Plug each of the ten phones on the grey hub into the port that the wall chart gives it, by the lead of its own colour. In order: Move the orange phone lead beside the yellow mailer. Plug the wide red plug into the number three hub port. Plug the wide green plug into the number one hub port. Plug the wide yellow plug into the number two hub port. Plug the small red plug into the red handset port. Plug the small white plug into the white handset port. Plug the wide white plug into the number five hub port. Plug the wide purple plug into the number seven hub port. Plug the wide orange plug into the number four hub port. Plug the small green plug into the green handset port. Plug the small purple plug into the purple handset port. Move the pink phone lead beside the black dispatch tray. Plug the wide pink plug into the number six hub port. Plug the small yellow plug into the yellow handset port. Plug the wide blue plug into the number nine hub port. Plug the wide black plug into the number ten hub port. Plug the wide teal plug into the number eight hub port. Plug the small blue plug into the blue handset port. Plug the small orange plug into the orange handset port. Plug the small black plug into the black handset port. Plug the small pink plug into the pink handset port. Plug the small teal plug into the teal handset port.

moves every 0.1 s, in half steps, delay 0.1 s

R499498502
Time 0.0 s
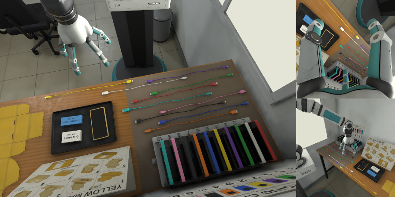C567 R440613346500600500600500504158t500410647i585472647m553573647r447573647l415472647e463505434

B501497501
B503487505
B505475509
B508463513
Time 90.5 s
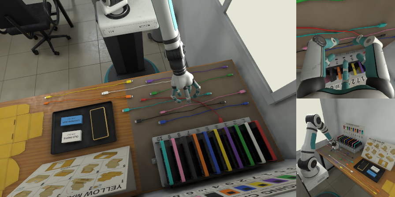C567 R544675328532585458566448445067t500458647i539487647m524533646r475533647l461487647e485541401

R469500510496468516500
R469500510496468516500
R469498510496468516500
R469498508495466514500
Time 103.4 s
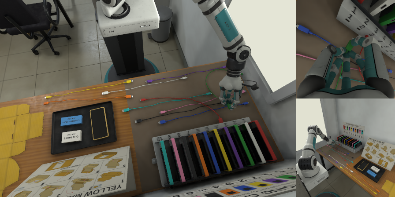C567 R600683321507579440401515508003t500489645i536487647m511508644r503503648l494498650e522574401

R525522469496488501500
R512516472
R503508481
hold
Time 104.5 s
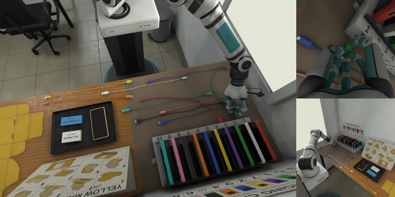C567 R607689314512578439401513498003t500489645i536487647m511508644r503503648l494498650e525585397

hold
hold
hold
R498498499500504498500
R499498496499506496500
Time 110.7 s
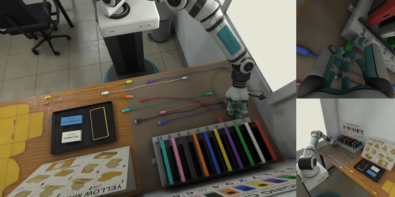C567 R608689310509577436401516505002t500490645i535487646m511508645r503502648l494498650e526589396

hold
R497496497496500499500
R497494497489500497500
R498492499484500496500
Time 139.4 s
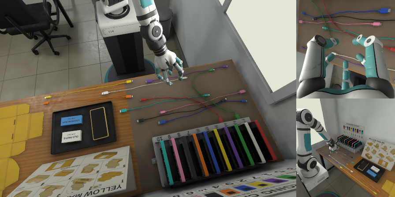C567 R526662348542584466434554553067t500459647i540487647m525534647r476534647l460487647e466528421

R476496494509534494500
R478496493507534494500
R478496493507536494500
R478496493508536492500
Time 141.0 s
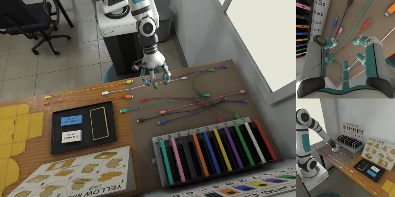C567 R507660341519585451527543586067t500459647i540487647m525534647r476534647l460487647e463527425

R476496494504536491500
R476496494501534489500
R478494493501534489500
R478496493501534489500
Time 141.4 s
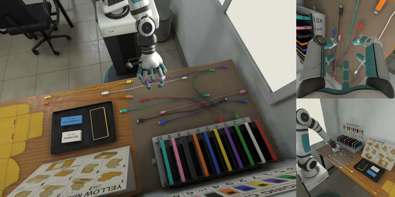C567 R502660339512585449555538575067t500459647i540487647m525534647r476534647l460487647e462527426

R478496493503536489500
R475496492502536491500
R477496491501534489500
R478496493501534489500
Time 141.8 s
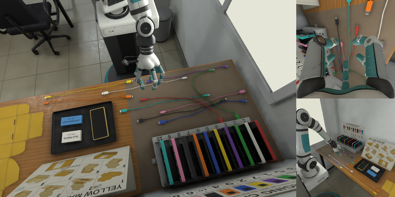C567 R498659337505585448573532560067t500459647i540487647m525534647r476534647l460487647e462527426

R478496493500534490500
R478496493500534490500
R478496493500534490500
R476496494500536490500
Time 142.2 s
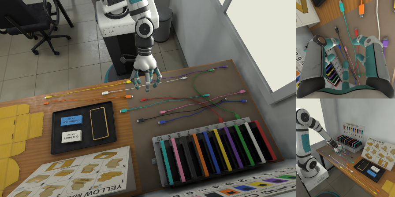C567 R492658335498585448590525536067t500459647i540487647m525534647r476534647l460487647e462527425

R476496494500536490500
R477496491500534490500
R477496491497534488500
R478496493497536488500
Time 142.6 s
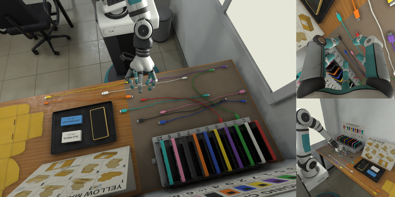C567 R488658334492585448597518514067t500459647i540487647m525534647r476534647l460487647e462527424

R478496495498536490500
R478496493498534490500
R478496493498534490500
R478496493498534490500
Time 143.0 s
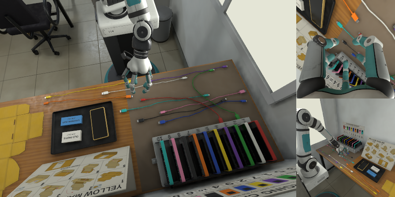C567 R483657332485585450599510487067t500459647i540487647m525534647r476534647l460487647e462527423

R477496491496534491500
R477496491496536491500
R478496493498534490500
R478494493501534489500
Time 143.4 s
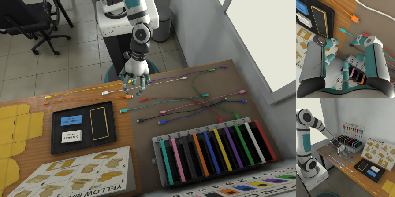C567 R479657330478585453592502461067t500459647i540487647m525534647r476534647l460487647e463528421

R475492492505534488500
R475492490505534486500
R473492492505534488500
R475492492505534488500
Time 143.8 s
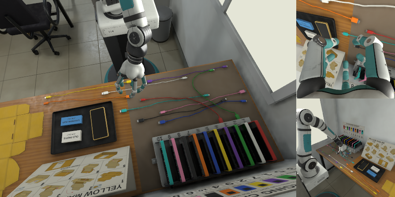C567 R473656328474589463577495436067t500459647i540487647m525534647r476534647l460487647e462528419

R475492492505534488500
R475492490505534488500
R475492492505532488500
R484496496502520493500
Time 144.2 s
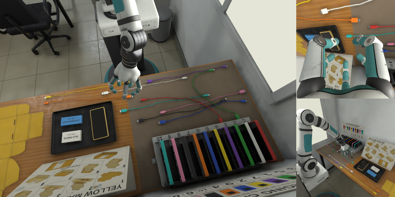C567 R468654327475593474557492418067t500459647i540487647m525534647r476534647l460487647e461529416

hold
hold
hold
R487494499503514495500
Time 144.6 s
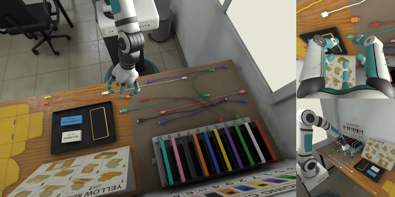C567 R468654326474593474555492417067t500459647i540487647m525534647r476534647l460487647e461529416

R478492493505528488500
R473492490505534486500
R473494492505534488500
R473492492505534488500
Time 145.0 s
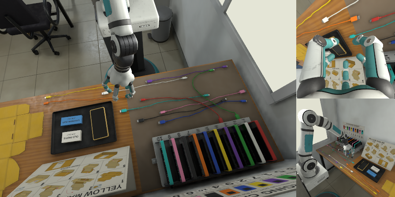C567 R464653325477596482536491407067t500459647i540487647m525534647r476534647l460487647e460529414

R473492492505534488500
R473492492505534488500
R475492492505532488500
R478494493504530491500
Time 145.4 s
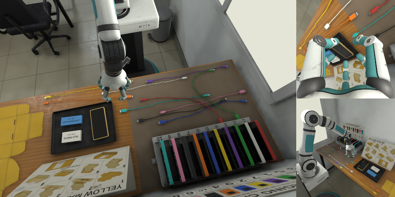C567 R459652323483598492511494401067t500459647i540487647m525534647r476534647l460487647e458530410

R480494495502526491500
R484494496502520493500
R487496499503514495500
R494498499
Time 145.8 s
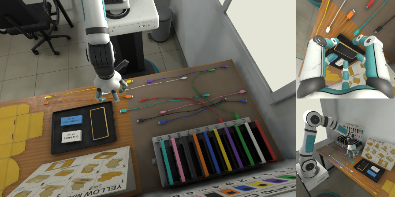C567 R455651322487599497492496400067t500459647i540487647m525534647r476534647l460487647e456531408

hold
hold
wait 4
B497502500
B488507500
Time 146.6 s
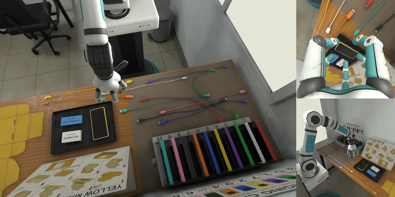C567 R455651322488599497491496400067t500459647i540487647m525534647r476534647l460487647e456532407

R499498504 B476514500
B464521500
B456526500
B453529499
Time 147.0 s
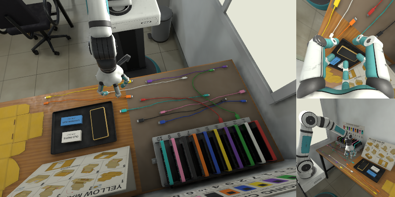C567 R458651332488599498491497400067t500459647i540487647m525534647r476534647l460487647e459531418

B455528499
B460524500
B468519500
B478513500
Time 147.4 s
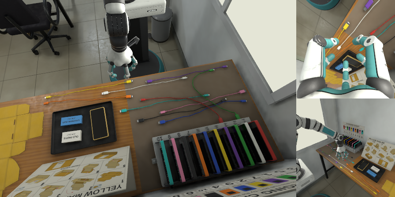C567 R466651354488599497491496400067t500459647i540487647m525534647r476534647l460487647e467532439

hold
hold
hold
hold
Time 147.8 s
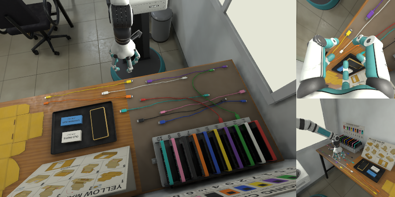C567 R467651360488599497491496400067t500459647i540487647m525534647r476534647l460487647e469532445

hold
hold
hold
hold
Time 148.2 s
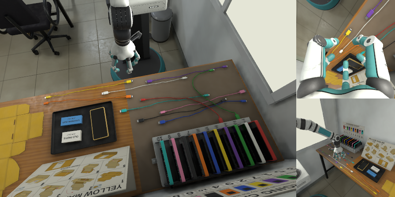C567 R468651360488599497491496400067t500459647i540487647m525534647r476534647l460487647e469532445

hold
R499508502e500510500
R499522502e500524500
R499538502e500538498
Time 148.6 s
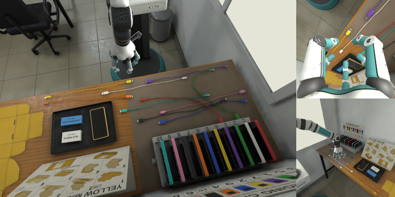C567 R468652360488599497491496400067t500459647i540487647m525534647r476534647l460487647e469532445

R498548500e501544496
R499548502e501544496
R499542502e500540500
R499538502e500540500
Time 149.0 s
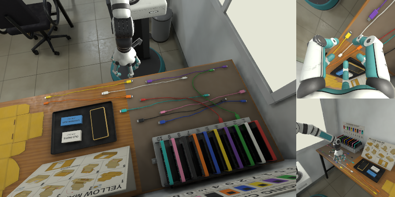C567 R468662360488599498491496400067t500459647i540487647m525534647r476534647l460487647e469541444

R498536500e500540500
R498530500e499538504
R499518502e499530506
hold
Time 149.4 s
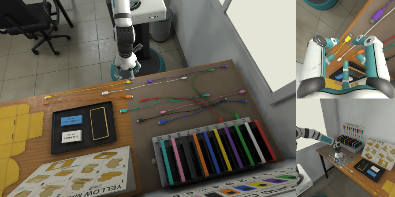C567 R468671360488599497491496400067t500459647i540487647m525534647r476534647l460487647e469551445

hold
hold
hold
hold
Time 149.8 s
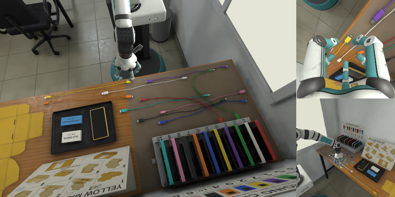C567 R468671360488599497491496400067t500459647i540487647m525534647r476534647l460487647e469551445

R494522501
R490542500
R490544500500502500500
R492532502
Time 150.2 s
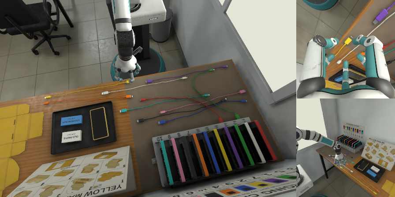C567 R466677359488599498491497400067t500459647i540487647m525534647r476534647l460487647e469553441

R495516503
hold
hold
hold
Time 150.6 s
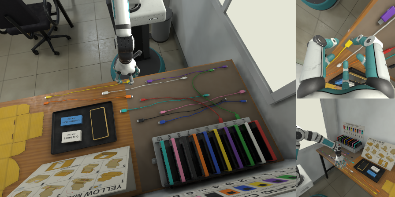C567 R466680360488599498490496401067t500459647i540487647m525534647r476534647l460487647e469554440

hold
R491510496500500498500
R484522492
R484522492
R488518495
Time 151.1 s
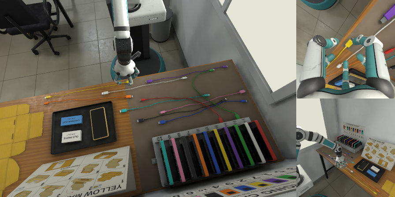C567 R464683359488599498490496401067t500459647i540487647m525534647r476534647l460487647e468555438

R493518498
R498522500
R498520500
R499516502
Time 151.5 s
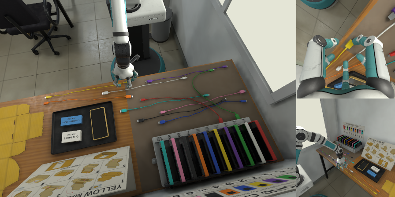C567 R463688358489599498490496401067t500459647i540487647m525534647r476534647l460487647e468557434

R499510502
R497510503
hold
hold
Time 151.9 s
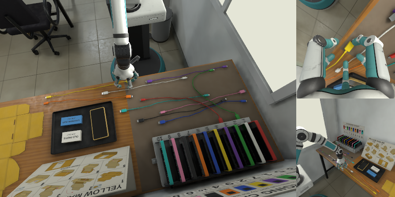C567 R463689358489599497490496401067t500459647i539487645m525534647r476534647l460487647e467557434

R497508503500500500500t500504500i499501502m498497500r502496500l503501500
Rt500506500i498501502m497496500r503495500l505501500
R494508501500500500500i498501501
R494508501501500498500t500506500i497501501m497496500r503495500l505501500
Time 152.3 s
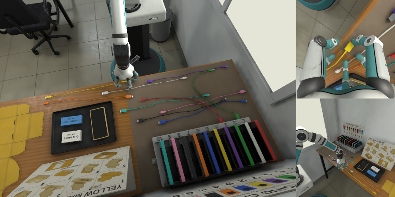C567 R463689358491600497490497401060t500463647i538487646m523531647r478531647l463488647e467557434

Rt500506500m497496500r503495500l505502500
R495508503500500500500t500506500m497496500r504495500l505502500
R495508503500500498500t500506500m497496500r504495500l505502500
R495508503501500498500t500506500m497496500r504495500l505502500
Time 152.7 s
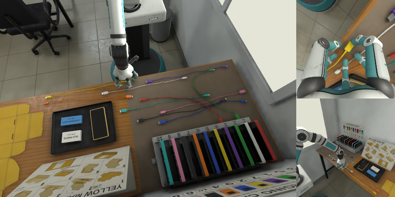C567 R463689358494600498490497401048t500470647i538487646m520527647r481526647l468490647e466557433

R494508501502500500500t500506500i497501501m497496500r504495500l505502500
R497510503502500500500t500506500m497496500r504495500l505501500
R497510503500500498500t500506500m497496500r504495500l505501500
R495510503500500498500t500506500i496502501m497496500r504495500l505501500
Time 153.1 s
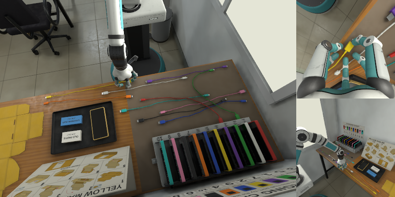C567 R463689357498600499490499401034t500477647i537487646m516522647r485520647l474491647e465558433

R495508503502500500500t500506500m497496500r504495500l505502500
R495510503502500500500t500506500m497496500r504495500l505502500
R497510503500500500500t500506500i495502500m497496500r504495499l505502500
R494510501500500500500t500501499m497496500r504494499l505502500
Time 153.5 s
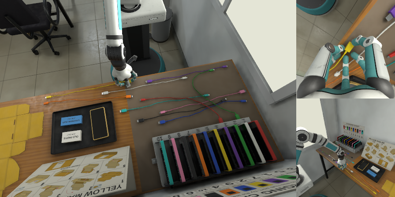C567 R463689358500600500490500401023t500483647i537488646m514519647r489515647l479493647e465558432

R494510501500500500500m497496500r504495499l505502500
R496510501501500498500m497496500r503495500l506502500
Rm497495500r503495500l506502500
R497510503500500500500m497495499r503495499l506502499
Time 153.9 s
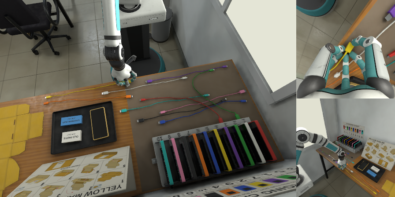C567 R463690357504600500490501401015t500484647i537488646m510514647r493511647l484495647e464558432

Rm499499499r505493501l506502499
Rr505493500l506502499
Rr501498498l506502499
Ri495502500l507504502
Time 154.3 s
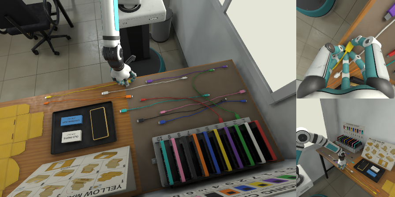C567 R462690357505600500490500400011t500483647i537487647m509513647r497506650l490495648e464558432

Ri499501500l508504501
Rl509504499
Rt500502499i496501499m498497498r503494498l505502496
Rt500505497i491503497m495493496r505489495l509504493
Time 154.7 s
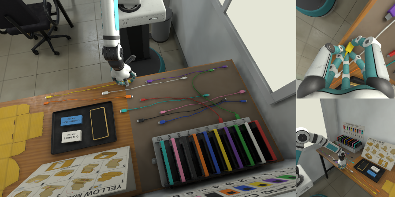C567 R462690357504600500490500401012t500484646i537488647m510513647r496508647l495498650e464558432

Rt500508496i486504496m492489493r508486492l514505490
Rt500511494i481506494m489485490r512483487l518507486
R499508502t500511494i481506494m490485490r511484487l518507487
R499506502
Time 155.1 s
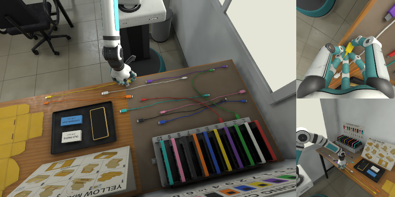C567 R463690357505600500490501400006t500486645i536488646m508512646r497504647l498497647e464558432

hold
R499506502
R499504502500500502500
R497496503501500498500
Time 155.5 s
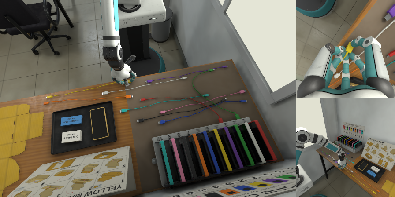C567 R463690358505600500490501400005t500486645i534489645m507512645r498504646l500496646e464558432

R496484501502500491500r510485488
R496474501503500487500t500509495i487504495m493488492r509487490l512509491
R496470501502500485500t500508496i490503496m495490494r507489492l509508493
R497470503502500485500
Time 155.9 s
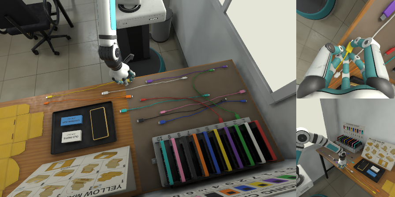C567 R462687357511599502490503401007t500485646i533490646m506512645r498505647l500495646e462558433

R498472500503500487500r508488492
R498482500502500491500
R498494500501500496500
hold
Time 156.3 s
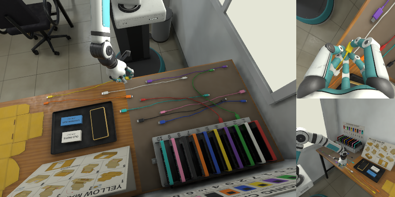C567 R462682357520598504491506401008t500484646i533490646m507511645r497505647l500495646e460557434

hold
R505476503500508498500
R511452503501514496500
R516432504501520494500
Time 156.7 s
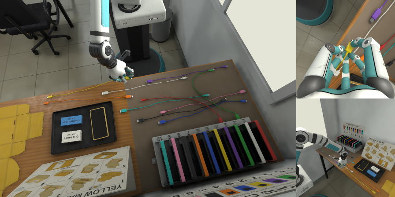C567 R463678357522598503487506401008t500484646i533490646m507511645r497506648l500496646e460555437

R517422504501524494500
R520416505500526492500
R520416505502526491500
R519416502502526491500t500509495i489503495m494489493r509486490l510508492
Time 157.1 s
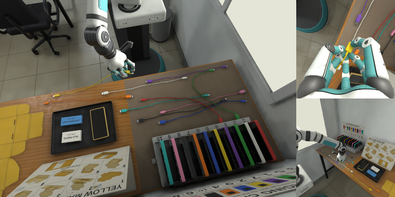C567 R467661358527596499470507405008t500484646i533490646m507511645r497506648l500496646e462550448

R516416500500526492500
R515418501498530492500
R513420501498532492500t500508496i489503496m495490494r509487491l509508494
R512420499498534490500
